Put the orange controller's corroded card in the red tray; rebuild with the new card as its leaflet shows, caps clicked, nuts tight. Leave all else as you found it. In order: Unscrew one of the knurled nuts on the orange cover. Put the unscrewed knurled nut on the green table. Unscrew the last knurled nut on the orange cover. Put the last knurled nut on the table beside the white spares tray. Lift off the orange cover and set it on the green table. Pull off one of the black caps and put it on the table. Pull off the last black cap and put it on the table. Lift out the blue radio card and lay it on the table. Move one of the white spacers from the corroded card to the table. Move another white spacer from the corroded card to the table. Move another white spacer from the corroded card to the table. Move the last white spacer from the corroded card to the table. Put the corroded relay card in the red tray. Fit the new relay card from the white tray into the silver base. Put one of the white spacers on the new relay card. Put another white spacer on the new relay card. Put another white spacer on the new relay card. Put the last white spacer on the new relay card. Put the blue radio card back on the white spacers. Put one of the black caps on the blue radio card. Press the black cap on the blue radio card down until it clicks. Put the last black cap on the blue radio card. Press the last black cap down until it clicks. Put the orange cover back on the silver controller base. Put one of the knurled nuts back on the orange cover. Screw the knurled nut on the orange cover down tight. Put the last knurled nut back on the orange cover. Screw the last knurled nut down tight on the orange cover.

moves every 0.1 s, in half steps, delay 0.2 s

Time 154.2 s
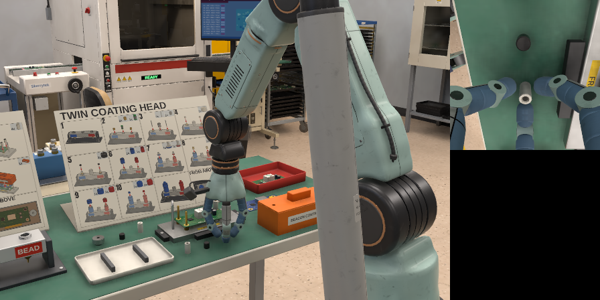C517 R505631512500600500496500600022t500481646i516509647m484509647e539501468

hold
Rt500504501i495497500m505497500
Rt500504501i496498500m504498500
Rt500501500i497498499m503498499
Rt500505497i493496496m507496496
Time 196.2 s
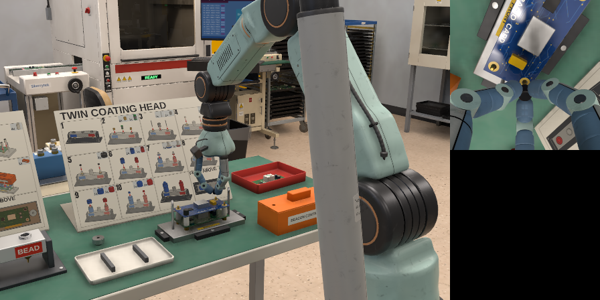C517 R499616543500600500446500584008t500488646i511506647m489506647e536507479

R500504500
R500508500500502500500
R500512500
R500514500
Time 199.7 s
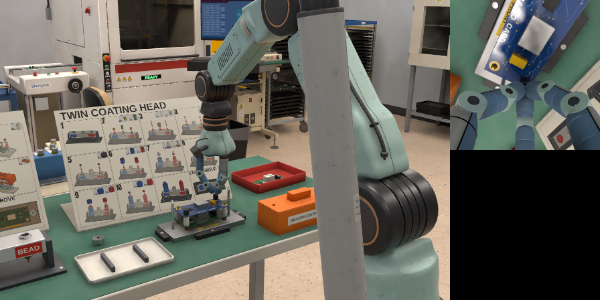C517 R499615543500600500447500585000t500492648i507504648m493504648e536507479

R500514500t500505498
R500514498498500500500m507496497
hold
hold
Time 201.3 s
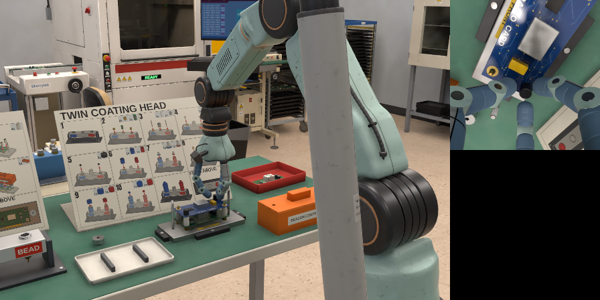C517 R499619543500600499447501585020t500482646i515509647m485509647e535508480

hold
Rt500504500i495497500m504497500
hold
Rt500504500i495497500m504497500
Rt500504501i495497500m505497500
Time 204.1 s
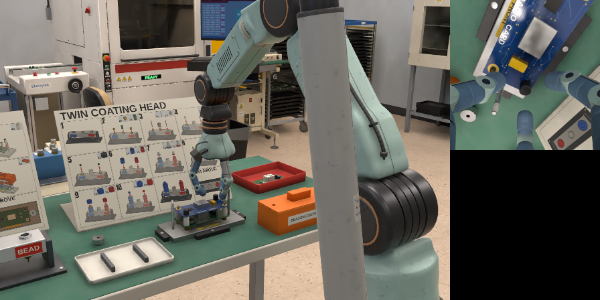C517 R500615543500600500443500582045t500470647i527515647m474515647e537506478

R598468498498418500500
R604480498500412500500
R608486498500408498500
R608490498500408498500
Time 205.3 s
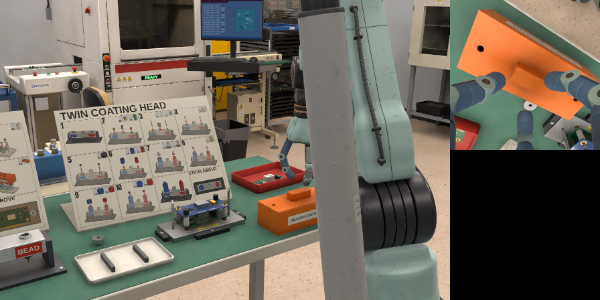C517 R552608542500600501416500446045t500470647i527515647m473515647e555497469

R500528500498502500500
R500552500
R500548502
R500530500
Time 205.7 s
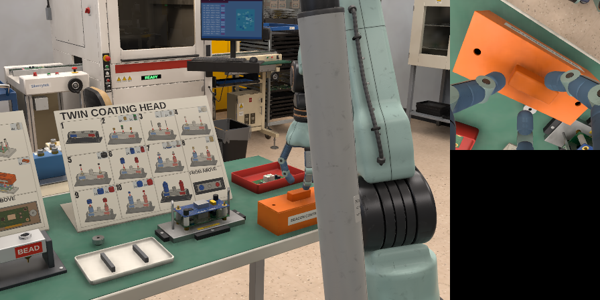C517 R552613542500600500416500446045t500470647i527515647m473515647e554499472

R500514498
hold
hold
R500500500t500506500i495498500m505497500
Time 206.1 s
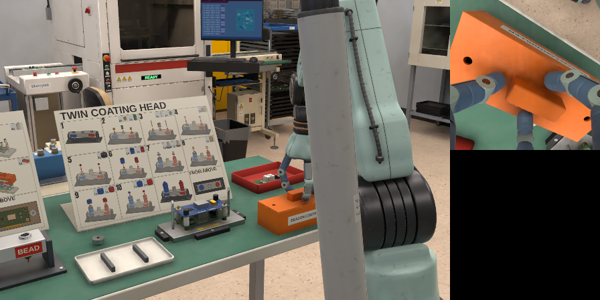C517 R552617542500600500416500446045t500470647i527515647m473515647e554500475

hold
Rt500506500i495497500m505497500
Rt500506500i495497500m505497500
Rt500506500i495497500m505497500
Rt500500499i495497500m505497500
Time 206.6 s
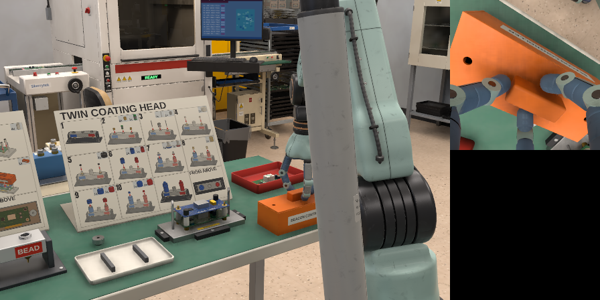C517 R553617542500600500416500446032t500476647i521512647m479512647e554500475

Rt500497500i495497500m505497500
Rt500500499i499499499m501499499
Rt500509497i491495495m509495495
Rt500516494i484491490m517491490
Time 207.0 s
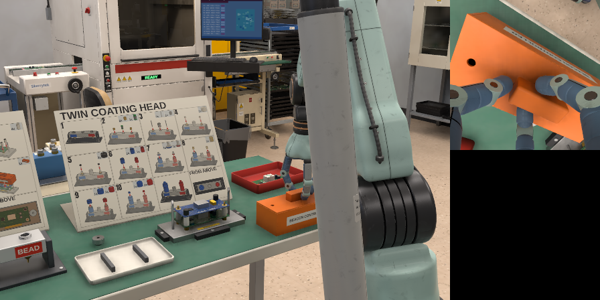C517 R552617542500600500416500446026t500477647i518510647m482510647e554500475

Rt500518492i478488487m522488487
hold
R500494500
R500472500t500515493
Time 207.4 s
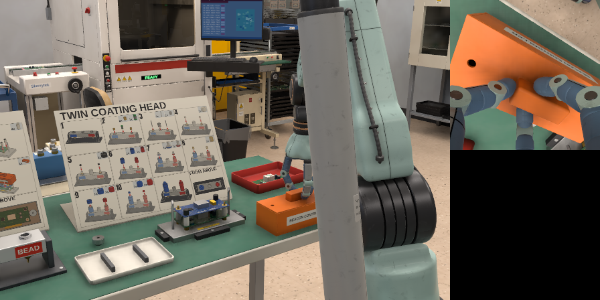C517 R553618542500600500416500446021t500482645i516509646m484509646e554500475

R494446500
R474418496
R446404492500500498500
R418412488
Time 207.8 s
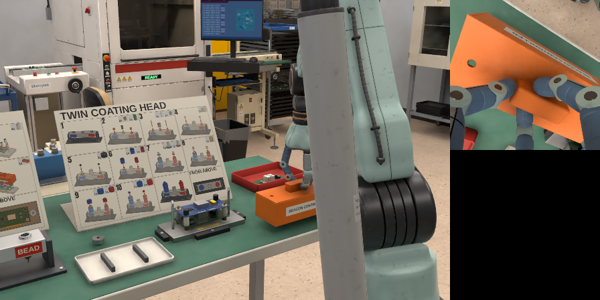C517 R550607542500600500415500447021t500482645i516509646m484509646e554497468

R396430486
R384446483
R378460483
R374472483500500502500
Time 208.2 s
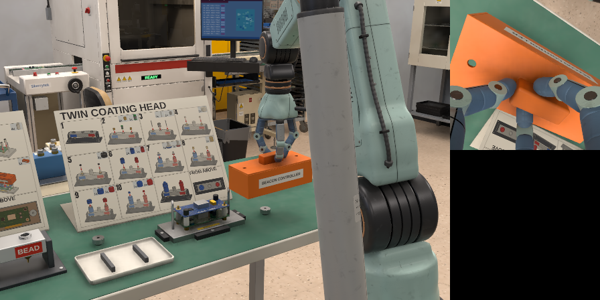C517 R529590539501600500416501447020t500482645i516509646m484509646e552495461

R374484481
R378502481
R388524485
R432556492i479490488m522490487
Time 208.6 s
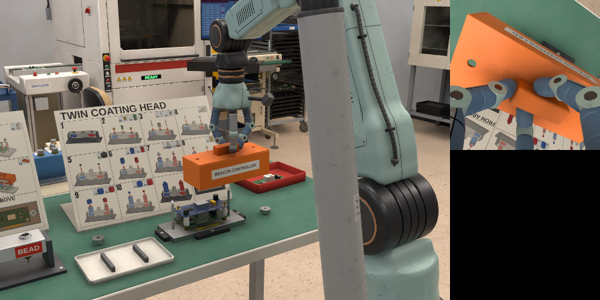C517 R502587535501600501416502447020t500482645i516509646m484509646e545497464

R478582496
R500588498
R500578500
R500546500
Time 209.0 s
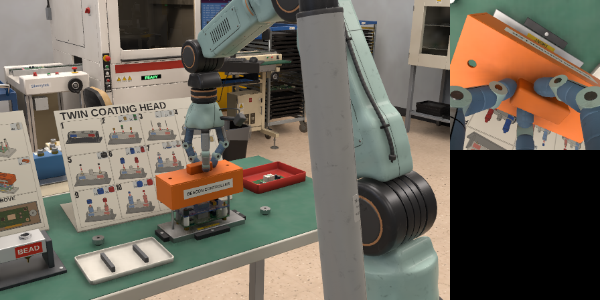C517 R493602534501600500415501447020t500483645i516509646m484509646e539501470

R500516500
hold
hold
R502500502498502502500
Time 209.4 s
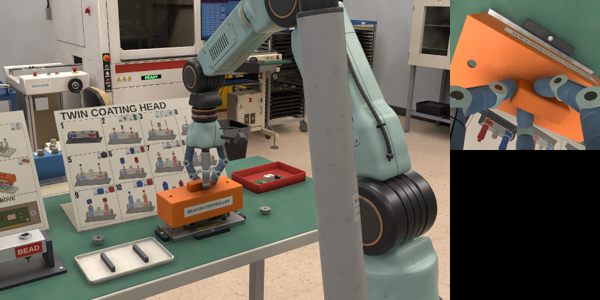C517 R493608534501600500415501447020t500483645i516510646m484509646e538503472

R506502502498502504500
R506510500
R502518500
R498520500
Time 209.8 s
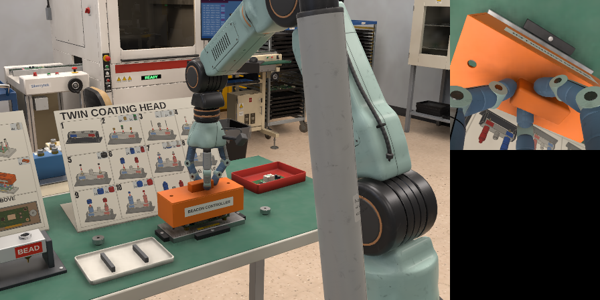C517 R494609534499600499415499447020t500483645i516510646m484509646e538503472

R498516500
R500508500
hold
hold
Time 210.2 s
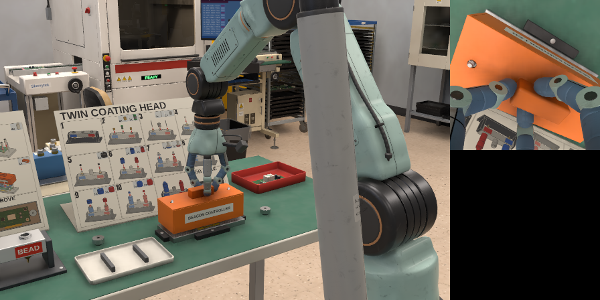C517 R494613534499600499415499447020t500483645i516510646m484509646e537504473

R500500500
R500502500
R500504500i478490488
R500506500
R500508500
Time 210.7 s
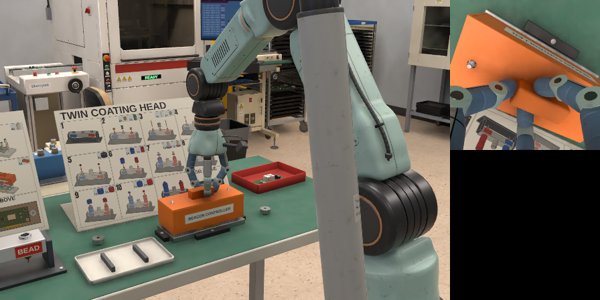C517 R494613534499600499415499447020t500483645i516510646m484509646e537504474

R500506500
hold
hold
R500502500500500498500t500507497i488495495m512495495
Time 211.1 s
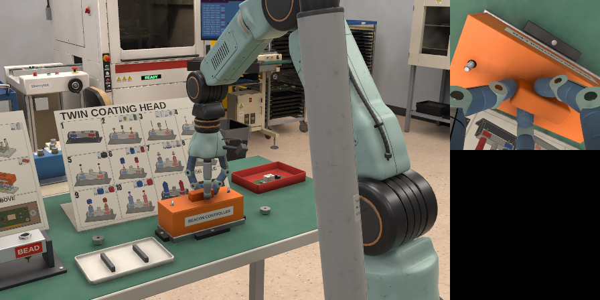C517 R494614534499600499415499447020t500483645i516510646m484510646e536504474

R500500500502498498500t500499500i499500500m501500500
R500492500t500498500i502501500m498501500
R506480502500498500500t500496500i503502500m497502500
R534460514500484500500t500491500i507504499m493504499
R566450528500466500500i507504500m493504500
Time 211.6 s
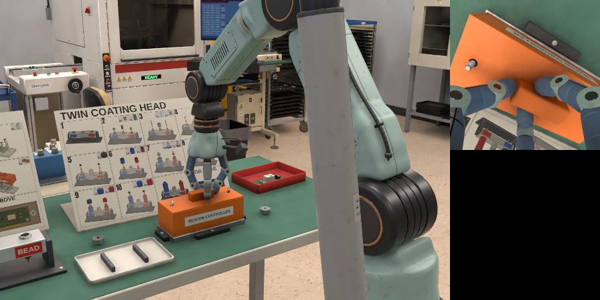C517 R494613534500600500416500446025t500481646i518511647m482511647e537503473

R592476540500454500500t500494501
R606512548500448498500
R604542548500448498500i501500500
R598560544500450500500t500499500
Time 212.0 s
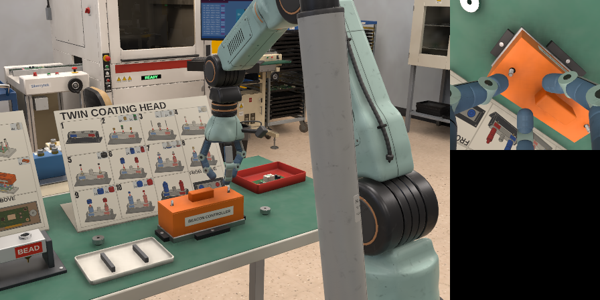C517 R510607541499600500433500426041t500472646i525515646m475514646e544501473

R576574534500462500500
R550574522500474498500
R524548510
R506518502502496498500
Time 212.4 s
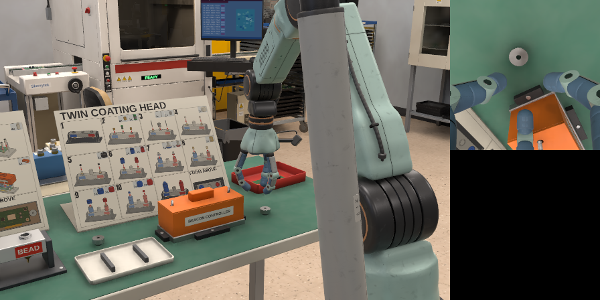C517 R529620549499600499460499408042t500471646i525515646m475515646e546506483

R500502500
hold
R500504500
R498522502
